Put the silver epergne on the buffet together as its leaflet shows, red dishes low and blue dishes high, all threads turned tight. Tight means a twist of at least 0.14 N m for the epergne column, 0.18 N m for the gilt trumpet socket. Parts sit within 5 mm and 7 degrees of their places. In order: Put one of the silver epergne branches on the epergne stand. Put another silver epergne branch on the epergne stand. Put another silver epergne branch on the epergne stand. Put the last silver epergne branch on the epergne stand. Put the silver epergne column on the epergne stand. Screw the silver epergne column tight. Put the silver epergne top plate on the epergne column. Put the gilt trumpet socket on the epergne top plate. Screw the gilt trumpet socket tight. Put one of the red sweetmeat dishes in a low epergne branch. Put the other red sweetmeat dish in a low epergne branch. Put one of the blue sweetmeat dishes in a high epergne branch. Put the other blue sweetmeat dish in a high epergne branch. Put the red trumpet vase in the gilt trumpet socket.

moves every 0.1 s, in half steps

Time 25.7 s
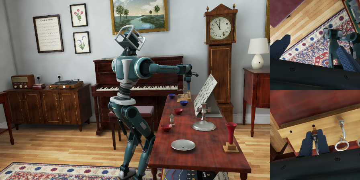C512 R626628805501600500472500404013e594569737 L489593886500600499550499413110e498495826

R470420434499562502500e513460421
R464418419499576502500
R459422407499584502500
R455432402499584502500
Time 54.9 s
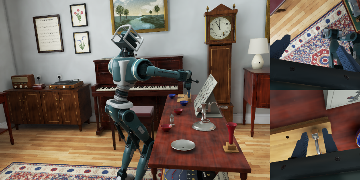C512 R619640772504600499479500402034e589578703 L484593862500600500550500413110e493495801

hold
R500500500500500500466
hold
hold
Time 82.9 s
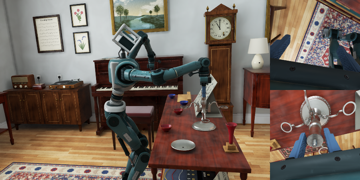C512 R605598608499600498527502596041e533561602 L537593815500600500500500400110e514495758

R500500500502384501500
R500500500502382501500
R500500500500384500500
R500500500500384500500
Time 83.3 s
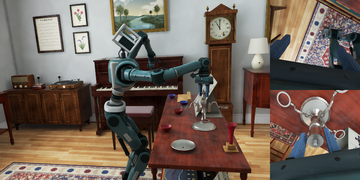C512 R605598608499600499436501577041e533561602 L537593815500600500500500400110e514495758

R500500500502384501500
R500500500502384501500
R500500500502384501500
R500500500500384500500
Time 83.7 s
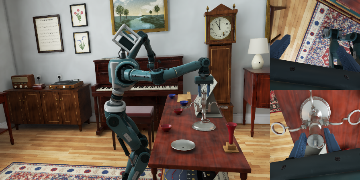C512 R605598608499600499400499502041e533560602 L537593815500600500500500400110e514495758

R500500500500408500460
R500500500499454502500
hold
R500500500500500500500
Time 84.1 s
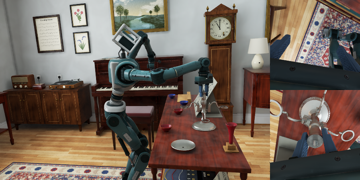C512 R605598608499600498408499462032e533560602 L537593815500600500500500400110e514495758

hold
hold
R500500500500526500500e500494500
R500500500500570500500
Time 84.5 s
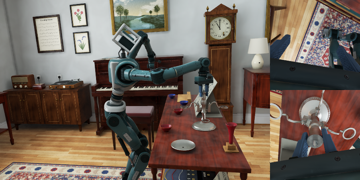C512 R605598608499600498403499475031e533560602 L537593815500600500500500400110e515495758

R500500500500604500500
R502500501498614499500
R502500501498618499500
R503500500498616499500
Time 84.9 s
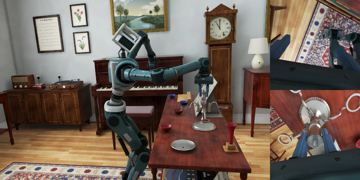C512 R605598608498600499417499555031e533560602 L537593815500600500500500400110e515495759

R503500500498616499500
R503500500497618498500
R503500500497616498500
R503500500497618498500
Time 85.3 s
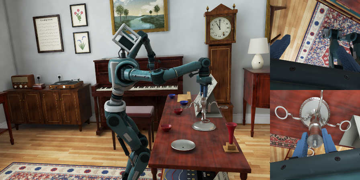C512 R605598608498600500477500597031e533561602 L537593815500600500500500400110e515495759

R503500500497616498500
R504500498496616499500
R502500497496616499500
R502500497496618499500
